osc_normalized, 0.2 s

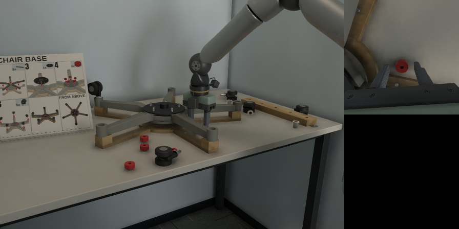R 633 -10 28, -1 0 -100, -100 9 1, 54. Camera 75 974 427, 54 -79 -30, -82 -57 1

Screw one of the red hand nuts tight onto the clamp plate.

[0.000, -0.001, -0.065, -0.003, -0.009, 0.007, 0.02]
